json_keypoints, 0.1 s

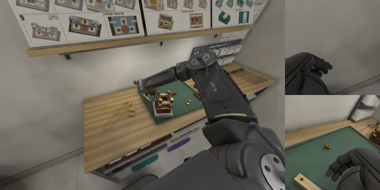R 587 -299 59, 24 4 -97, 25 -97 3, 22, tips 12 22 104, 20 56 105, 5 57 105, -9 34 56, -18 33 50. L 402 520 203, 0 0 -100, -97 -26 0, 81, tips 13 10 103, 18 -89 104, 3 -90 105, -11 -90 102, -24 -88 86. Base. Head -25 44. Camera 128 -34 563, 65 -30 -69, -42 -91 0
{"right": {"points": [558.1, -303.2, 175.8, 581.7, -278.7, 58.9, 592.0, -319.1, 59.9], "thumb": [12.4, 22.0, 104.2], "index": [19.9, 56.2, 105.5], "middle": [5.5, 56.6, 105.0], "ring": [-8.7, 33.5, 55.9], "little": [-18.2, 33.1, 49.6]}, "left": {"points": [401.5, 520.1, 323.1, 353.0, 507.2, 203.1, 450.3, 533.0, 203.2], "thumb": [12.7, 10.4, 103.3], "index": [17.7, -89.0, 104.2], "middle": [3.3, -89.5, 105.2], "ring": [-10.5, -90.1, 102.1], "little": [-23.6, -87.9, 85.7]}, "base": [0.0, 0.0, 0.000], "head": [-0.435, 0.767]}

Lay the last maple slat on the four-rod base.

{"right": {"points": [566.2, -302.4, 176.2, 586.0, -278.8, 58.4, 595.7, -318.9, 59.2], "thumb": [12.3, 22.6, 104.2], "index": [19.8, 55.4, 105.4], "middle": [5.5, 56.7, 104.9], "ring": [-8.8, 33.4, 55.8], "little": [-18.3, 33.1, 49.1]}, "left": {"points": [401.3, 520.0, 323.2, 352.8, 507.4, 203.1, 450.0, 533.2, 203.3], "thumb": [12.6, 10.3, 103.3]}, "base": [0.0, 0.1, 0.000]}
